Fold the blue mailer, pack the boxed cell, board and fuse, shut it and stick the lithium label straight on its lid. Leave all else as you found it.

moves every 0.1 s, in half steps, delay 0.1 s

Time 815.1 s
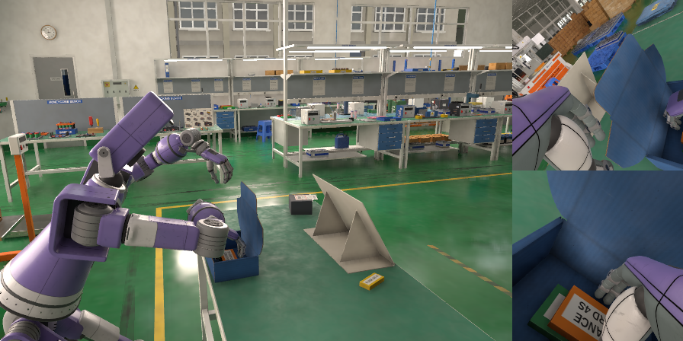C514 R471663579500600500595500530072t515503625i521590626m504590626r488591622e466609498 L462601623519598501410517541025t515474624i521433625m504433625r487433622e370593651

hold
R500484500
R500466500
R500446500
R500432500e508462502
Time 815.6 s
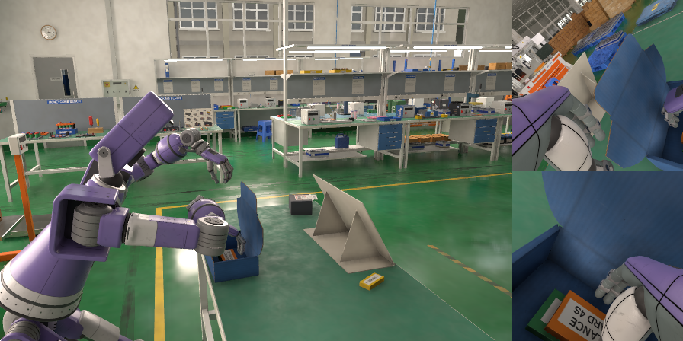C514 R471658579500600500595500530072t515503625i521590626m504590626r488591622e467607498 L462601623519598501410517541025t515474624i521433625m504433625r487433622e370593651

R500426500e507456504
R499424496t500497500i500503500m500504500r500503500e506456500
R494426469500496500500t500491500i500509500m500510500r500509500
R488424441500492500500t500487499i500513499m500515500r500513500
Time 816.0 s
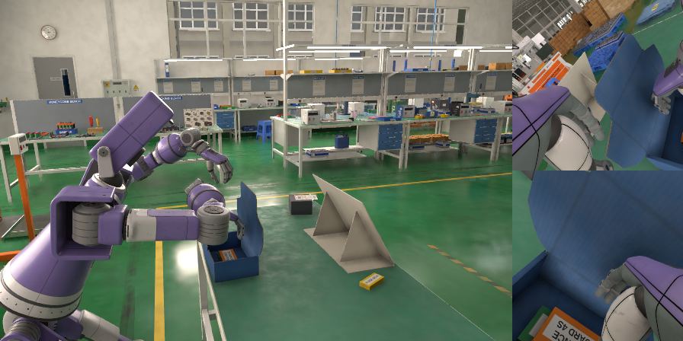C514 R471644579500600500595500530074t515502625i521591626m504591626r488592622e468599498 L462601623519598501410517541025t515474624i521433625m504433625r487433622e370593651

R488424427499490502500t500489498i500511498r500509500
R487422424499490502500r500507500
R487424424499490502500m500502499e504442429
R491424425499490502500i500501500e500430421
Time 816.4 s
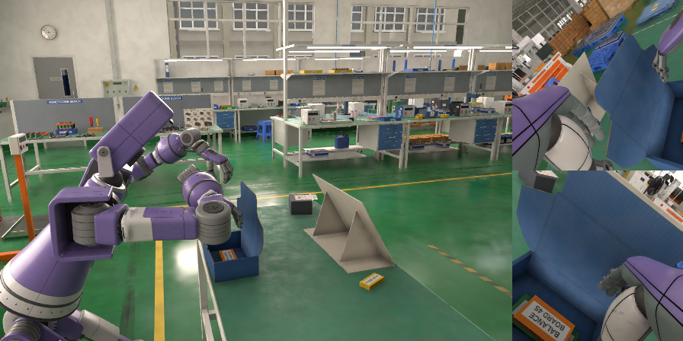C514 R467625563500600501593500537096t515489623i521605624m504605626r487606622e471592485 L462601623519598501410517541025t515474624i521433625m504433625r487433622e370593651

R500424428499492502500m500501500e494442418
R514424431499492502500
R542428443499492502500
R566438453499492502500
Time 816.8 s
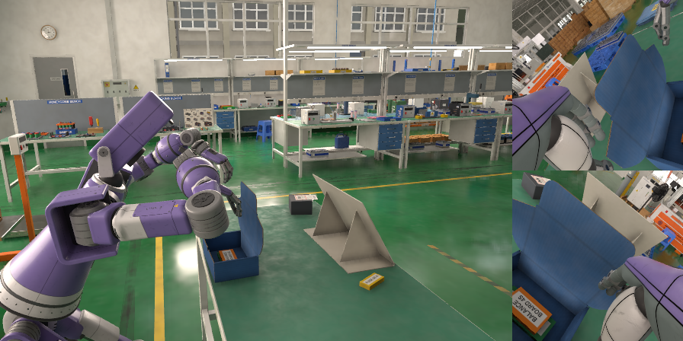C514 R469608548499600501590500543096t515488623i521606624m504607625r487607622e470579468 L462600623519598501410517541025t515474624i521433625m504433625r487433622e370593651

R580446463500492500500
R589448467502494501500
R591448468502494501500
R591450468500494500500
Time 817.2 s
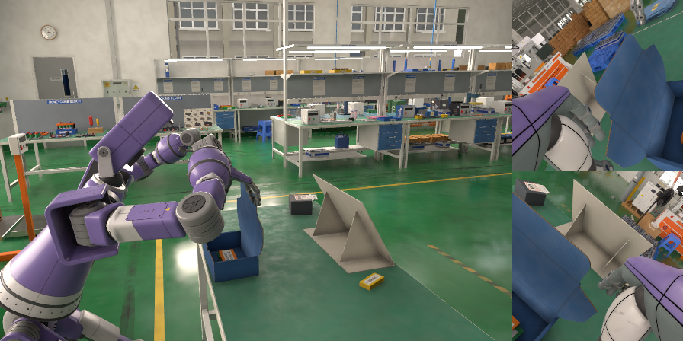C514 R487596540498600502588501548096t515488623i521606624m504607625r487607622e467577458 L462601623519598501410517541025t515474624i521433625m504433625r487433622e370593651

R592458470501494498500
R592472472501492498500
R579518481500492500500
R562566493500494500500
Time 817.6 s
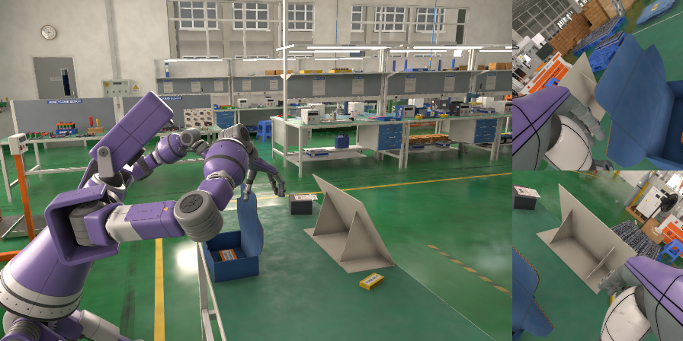C514 R506589534497600502585501553096t515488623i521606624m504607625r487607622e467576456 L462601623519598502410517541025t515474624i521433625m504433625r487433622e370593651

R541594502501496498500
R530602506501496498500
R525604508500494500500
R524602510500494500500
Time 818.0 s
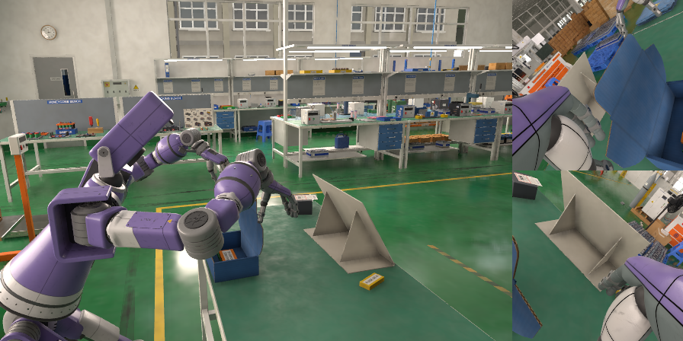C514 R515609534497600502583501556096t515488623i521606624m504607625r487607622e467586455 L462601623519598502410517541025t515474624i521433625m504433625r487433622e370593651

R524606510502496501500e497546497
R523600508502496501500
R517582505500496500500
R513556505
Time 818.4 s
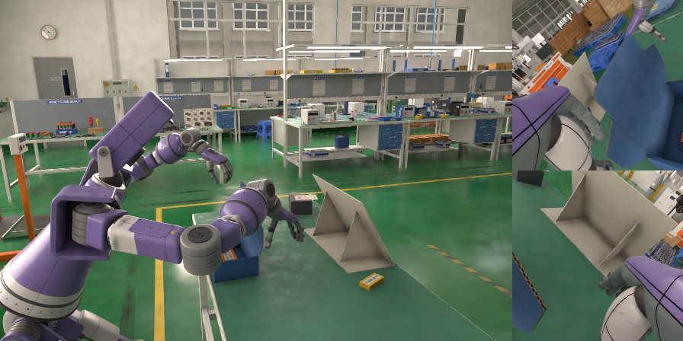C514 R520631536496600502581502559096t515488623i521606624m504607625r487607622e467597455 L462601623519598502410517541025t515474624i521433625m504433625r487433622e370593651

R507528504
R502510501
hold
hold
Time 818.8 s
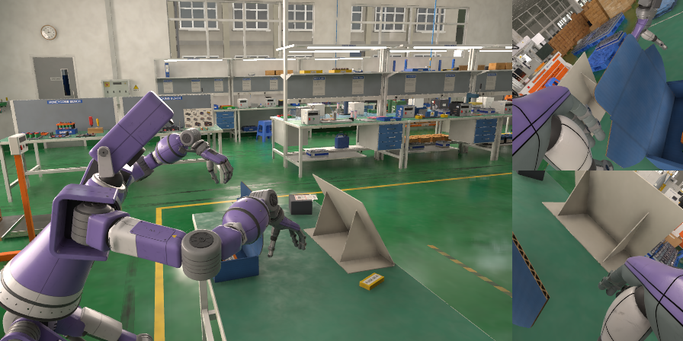C514 R521637536496600502580501560096t515488623i521606624m504607625r487607622e467601456 L462601623519598502410517541025t515474624i521433625m504433625r487433622e370593651

hold
B501500500
B508502500
B520506500
B534510500
B545513500
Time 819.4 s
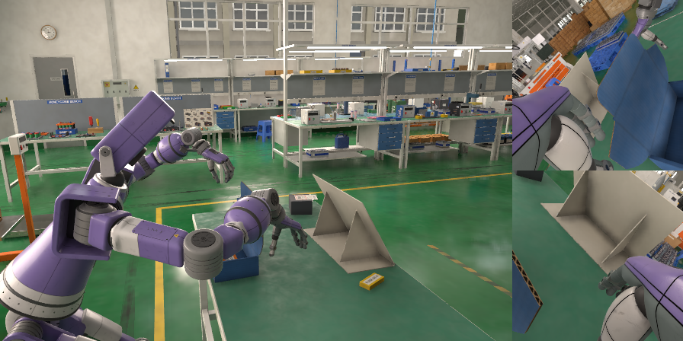C514 R524636538497600503580501560096t515488623i521606624m504607625r487607622e470601458 L464600624519598502410517541025t515474624i521433625m504433625r487433622e373593653

B552515500
B557516500
B557516500
B552514500
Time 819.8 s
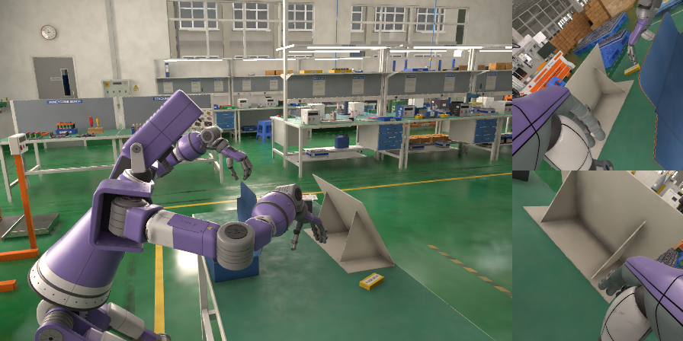C514 R544637550497600502580501560096t515488623i521606624m504607625r487607622e489601470 L484600636519598502410517541025t515474624i521433625m504433625r487433622e393593664

B544512500
B531509500
B518506500
hold
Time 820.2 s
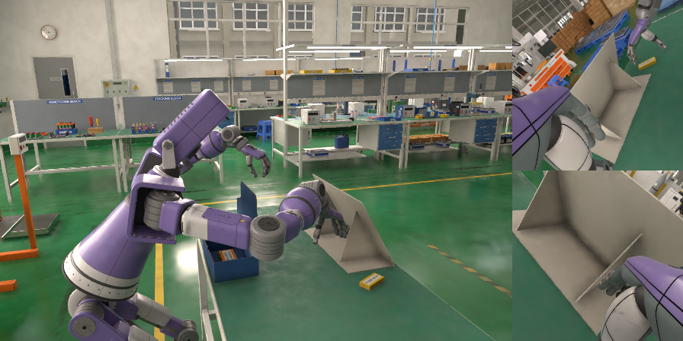C514 R562637560496600502580502560096t515488623i521606624m504607625r487607622e507601480 L503601647518598501410516541025t515474624i521433625m504433625r487433622e410593675

hold
hold
hold
hold
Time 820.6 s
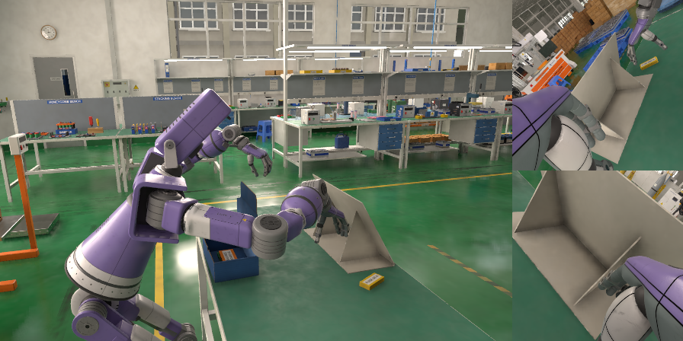C514 R563636561497600502580501560096t515488623i521606624m504607625r487607622e508601481 L503600647519598502410517541025t515474624i521433625m504433625r487433622e411593675

hold
hold
hold
hold
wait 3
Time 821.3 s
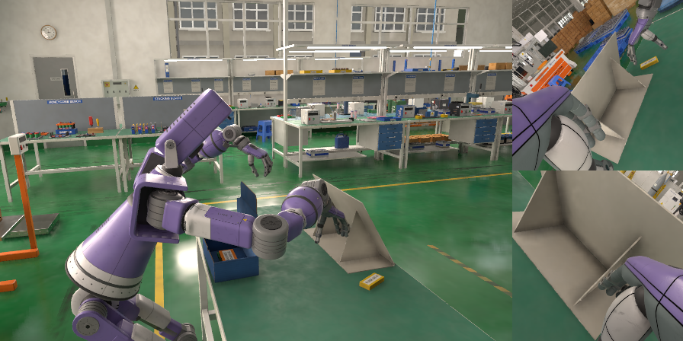C514 R563637561496600502580501560096t515488623i521606624m504607625r487607622e508601481 L503601648519598502410517541025t515474624i521433625m504433625r487433622e411593675

hold
R526510465495498495500
R553520433490496491500
R569526419493496494500
R572524428497496497500
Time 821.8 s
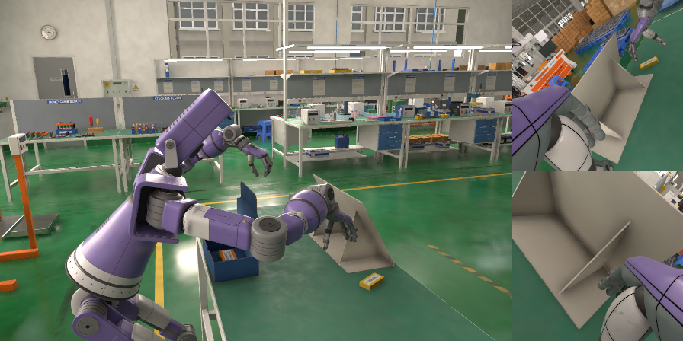C514 R569639554500600499579501561096t515488623i521606624m504607625r487607622e507601478 L503601648519598501410517541025t515474624i521433625m504433625r487433622e411593675

R581524443490494491500
R586520462482492483500
R573514482478490480500
R555508496478490480500
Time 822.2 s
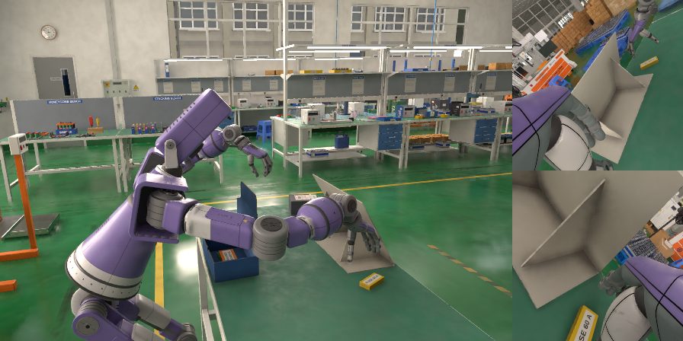C514 R588644540508599489576501565096t515488623i521606624m504607625r487607622e508602481 L503601648519598502410517541025t515474624i521433625m504433625r487433622e411593675

R530502504487494486500
R510500503
hold
hold
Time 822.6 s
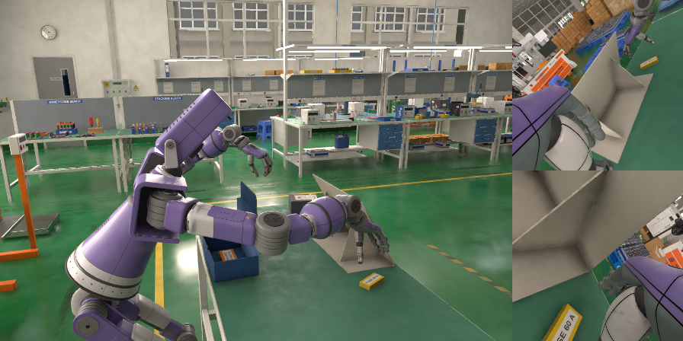C514 R594645540516597482573500568096t515488623i521606624m504607625r487607622e510601487 L503601648519598502410517541025t515474624i521433625m504433625r487433622e411593675

hold
hold
R499500502
R499502502
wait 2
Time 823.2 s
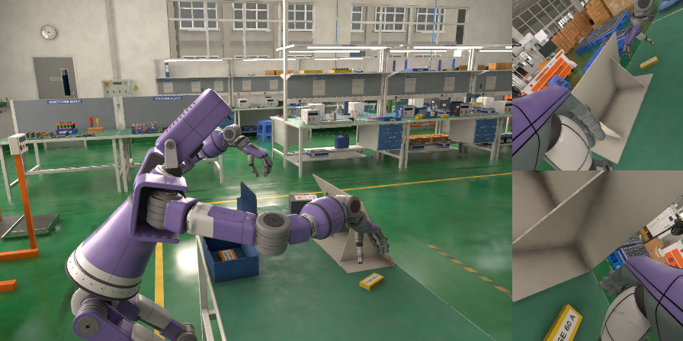C514 R594645540516597482574500568096t515488623i521606624m504607625r487607622e510601487 L503601648519598501410517541025t515474624i521433625m504433625r487433622e411593675

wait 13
R500534500500502500500e498508499
R500570500e497524505
R502586501500502500500e495536511
R502580501e495536513
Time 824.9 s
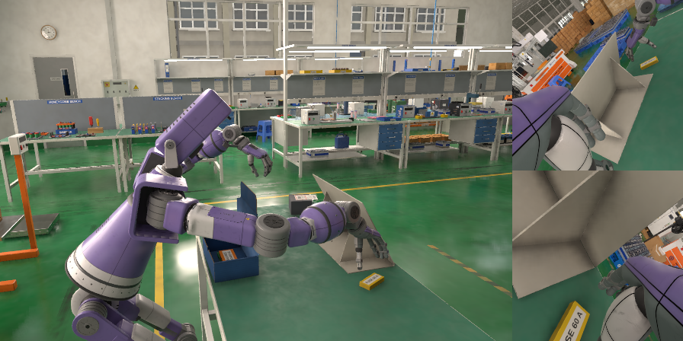C514 R594652540516597482574500567096t515488623i521606624m504607625r487607622e510604488 L503600648519598501410517541025t515474624i521433625m504433625r487433622e411593675

R500564500e495528511
R500546500
R500524500
hold
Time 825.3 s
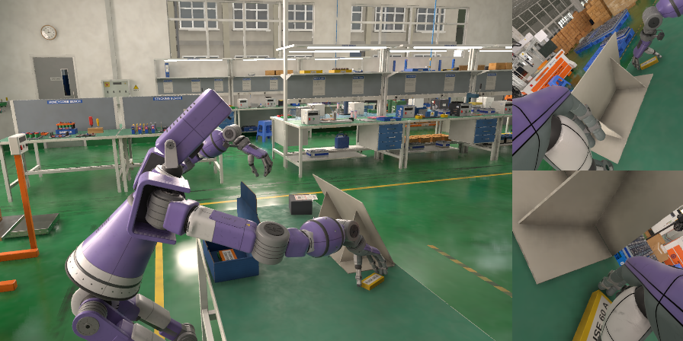C514 R594667540516597482575500567096t515488623i521606624m504607625r487607622e509610490 L503600648519598502410517541025t515474624i521433625m504433625r487433622e411593675

hold
Rt500508502i500497501m500497500r500497500
Rt500511502i500495502m500495500r500495500
Rt500509501i500496501
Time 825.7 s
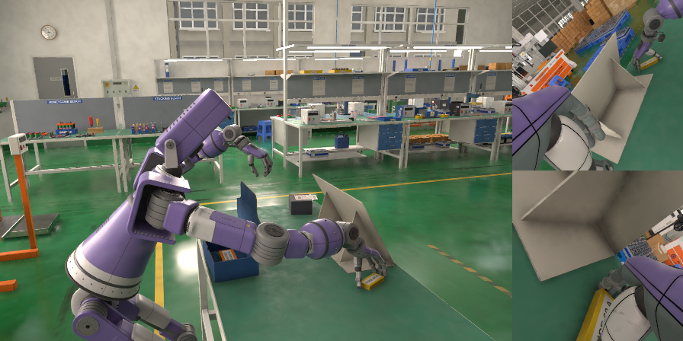C514 R594668540516597482575500567096t515492624i521605625m504605625r488605622e508610491 L503601648519598501410517541025t515474624i521433625m504433625r487433622e411593675

Rt500505500i500495501m500495500r500496500
Rt500499500i500501500m500495500r500496500
Rm500495500
Rm500495500r500496500
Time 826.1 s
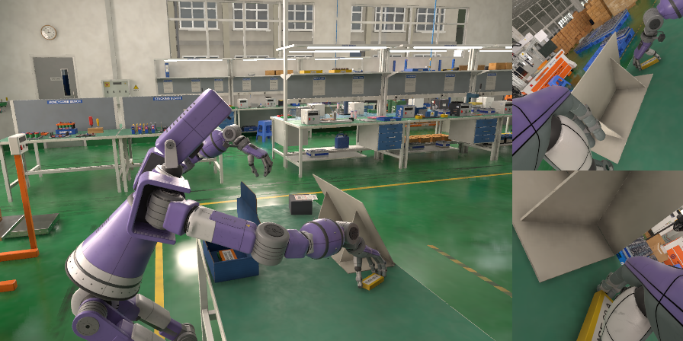C514 R594667540516597482575500567091t515494624i521601626m504598625r488599622e508610491 L503601648519598501410517541025t515474624i521433625m504433625r487433622e411593675

Rt500502500m499500500
Rt500508501i500498500m500499500
Rt500514502i500495501m500498500
Rt500517502i500493502m500496500
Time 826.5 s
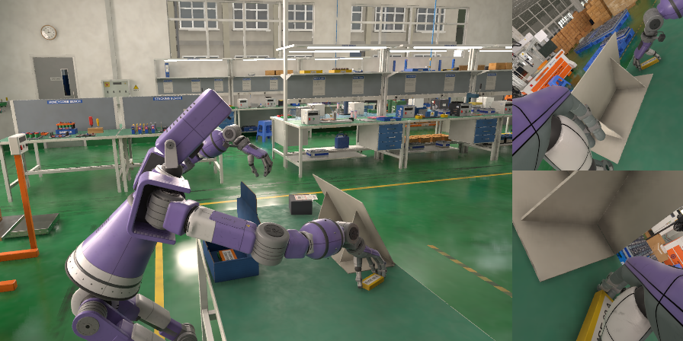C514 R594668540516597482575500567089t515495624i521601626m504598625r488597622e508610491 L503601648519598502410517541025t515474624i521433625m504433625r487433622e411593675

Rm500496500r500498500
R500502500m500495500
hold
Rt499515501r500497500
R500498500
R500486500
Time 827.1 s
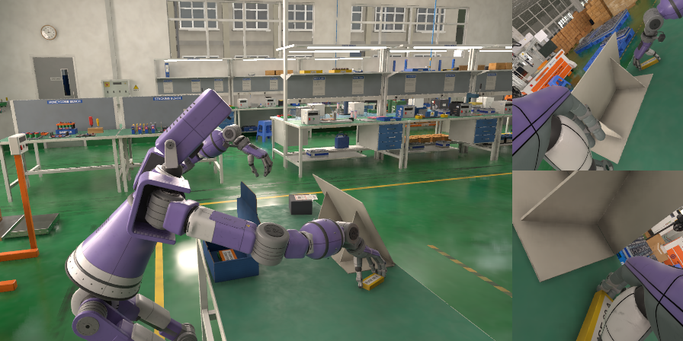C514 R594668540516597482575500567086t515497625i521600626m504597625r487597622e508610491 L503601648519598502410517541025t515474624i521433625m504433625r487433622e411593675

R500466500
R500444500
R499428498
R489418495500502500500
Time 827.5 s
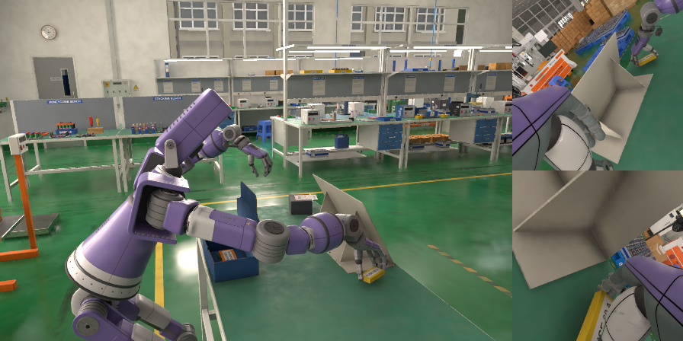C514 R594659540516597482575500567086t515497624i521600626m504597625r487597622e509608489 L503601648519598501410517541025t515474624i521433625m504433625r487433622e411593675

R478416488500504500500
R473418485500504500500e496460460
R471418484500504500500
R476434488
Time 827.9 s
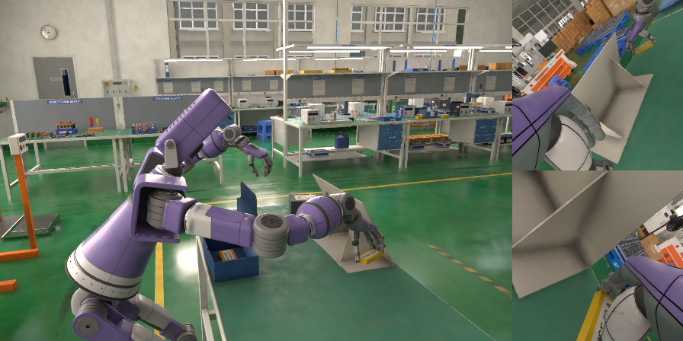C514 R589641538516597482576499565086t515497624i521600626m504597625r487597622e509600482 L503600648519598501410517541025t515474624i521433625m504433625r487433622e411593675

R484452492499502502500
R493476496
hold
R500500500
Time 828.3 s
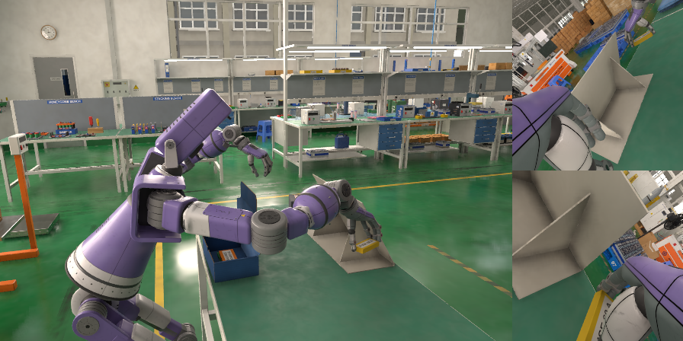C514 R586632536515597481577500564086t515497624i521600626m504597625r487597622e508596478 L503601648519598501410517541025t515474624i521433625m504433625r487433622e411593675

hold
B499500500
B493501501
B481502502
B468503503
B456504505
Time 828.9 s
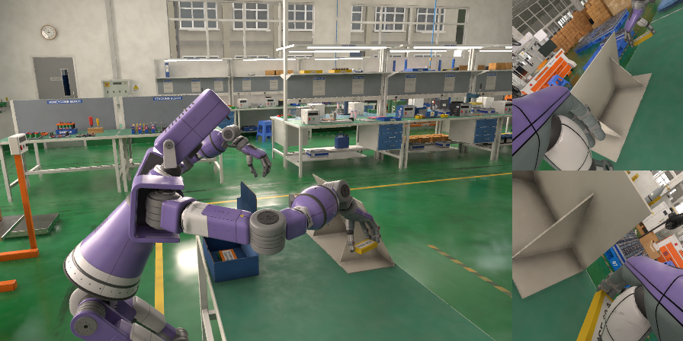C514 R584633536515597481577501564086t515497624i521600626m504597625r487597622e505595478 L501601648518598501410516540025t515474624i521433625m504433625r487433622e408593675

B447505506
B441506506
B438507507
B438507507
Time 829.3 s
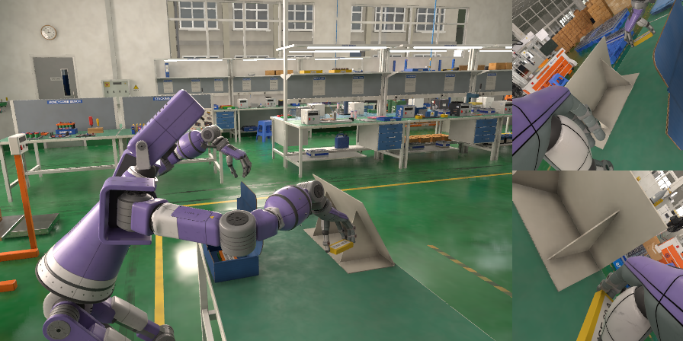C514 R562632535515597482576500565086t515497624i521600626m504597625r487597622e484595476 L477601645519598502409516539025t515474624i521433625m504433625r487433622e384593671

B441506506
B447505506
B457504505
B468503504
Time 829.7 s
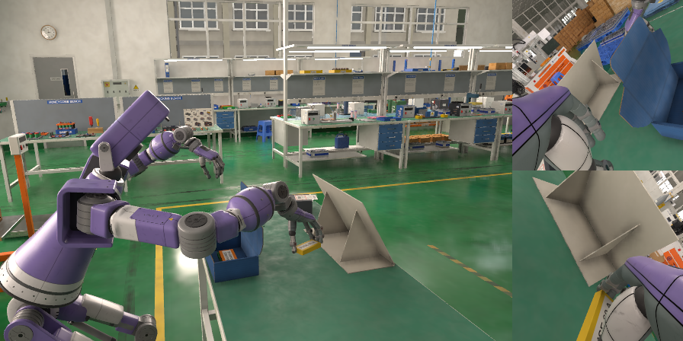C514 R535632534516597482574500567086t515497624i521600626m504597625r487597622e460595473 L448600643519598502409517537025t515474624i521433625m504433625r487433622e356593667

Rt498514501i500495501m501495500r500496501 B481502502
B493501501
hold
Rt500516502i500496501r500498500
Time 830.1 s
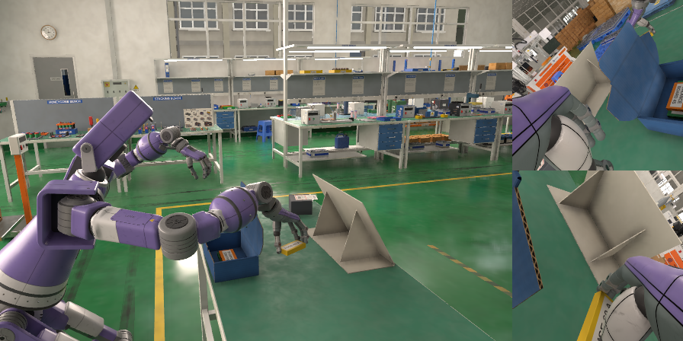C514 R526632534516597482574500567087t514497624i521600626m504597625r487596622e451595472 L438600642519598502408517536025t515474624i521433625m504433625r487433622e345593665

hold
hold
hold
hold
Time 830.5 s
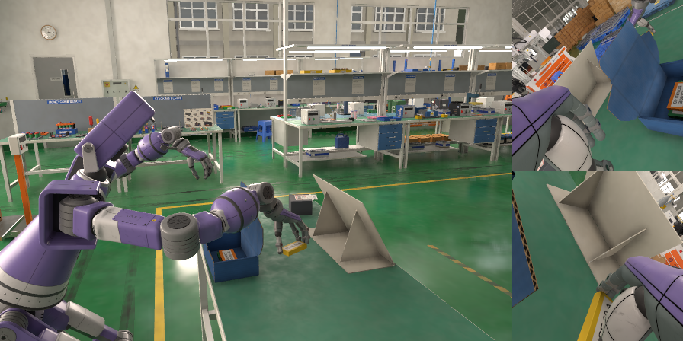C514 R526632534516597482574500567087t514496624i521599626m505596625r487596622e451595472 L438601642519598502408517536025t515474624i521433625m504433625r487433622e345593665

R493500496500498500500t501516502i500497501
R459496477500486500500
R423492457500472500500
R404490445500466500500
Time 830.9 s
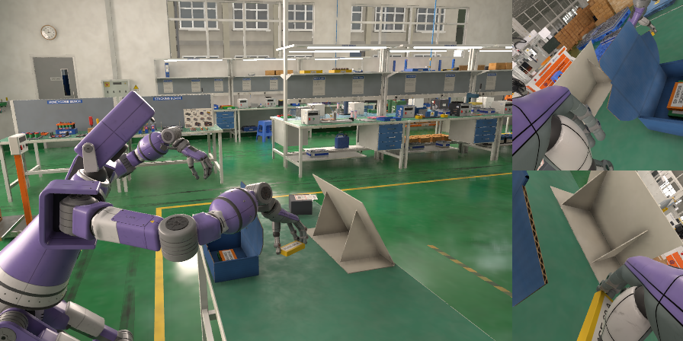C514 R525632534517597482573500569086t514497625i521600626m505597625r487596622e449596468 L439601642519598502408517536025t515474624i521433625m504433625r487433622e345593665

R400490446500464500500
R399490456499460502500e445490416
R398492472499458502500t500514501r500497500e447488429
R407494511501454503500e468494461
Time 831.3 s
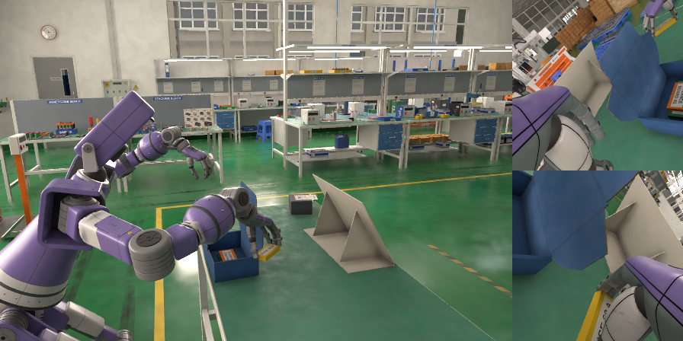C514 R502630522522597488549500587086t515497625i521600626m505597625r487596622e438596447 L438601642519598502408517536025t515474624i521433625m504433625r487433622e345593665

R418500550501450503500
R428502578499450502500
R437504589499454502500t500514501r500496501
R443506595499458502500
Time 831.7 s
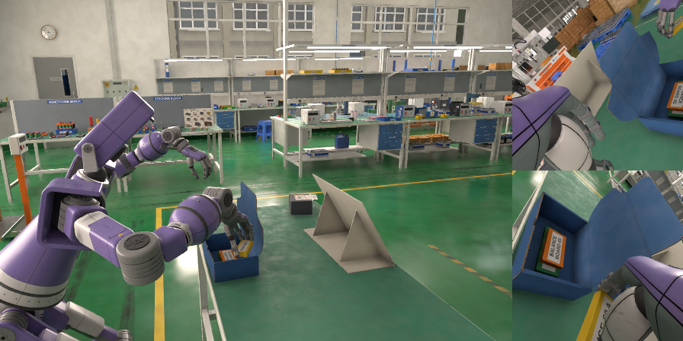C514 R484630530525597496516500599086t515497625i521600626m505597625r487596622e436596445 L438601642519598502408517536025t515474624i521433625m504433625r487433622e345593665

R453508598499464502500e543508564
R464510602500472500500
R472510604502482501500m499495500r501498500
R476512604502486501500
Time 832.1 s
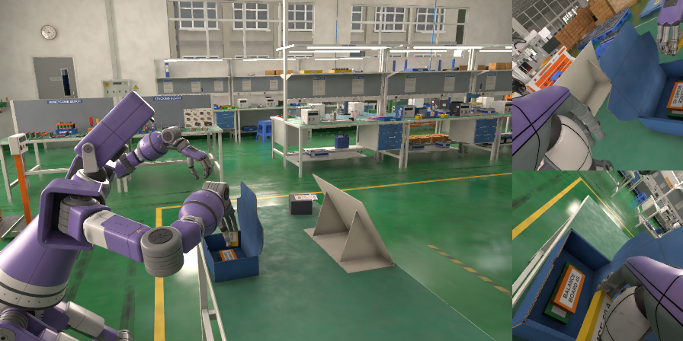C514 R474631552524597502489501599086t515497625i521600626m505597625r487596622e445598459 L438601642519598502408516536025t515474624i521433625m504433625r487433622e345593665

R479514600500486500500
R483512583500488500500
R488508559e512500550
R495504530503496499500
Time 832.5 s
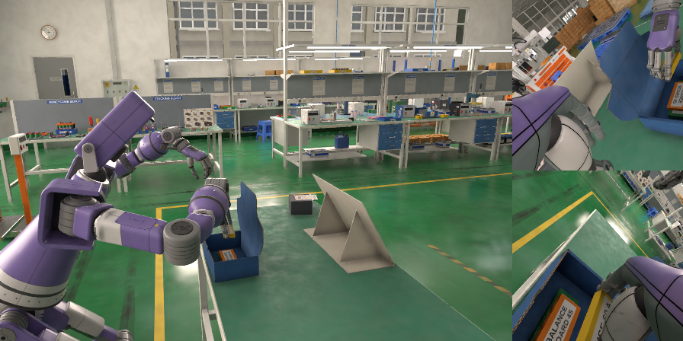C514 R469634573523597504479501598086t515497625i521600626m504597625r488596622e451601477 L438601642519598502408516536025t515474624i521433625m504433625r487433622e345593665

hold
hold
hold
hold
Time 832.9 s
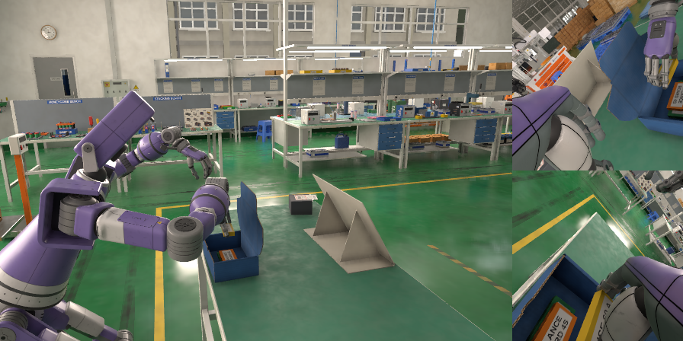C514 R468635577524597506477500597086t515497625i521600626m504597625r488596622e452601480 L438601642519598502408517536025t515474624i521433625m504433625r487433622e345593665

hold
hold
R501498498
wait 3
R500542500500502500500
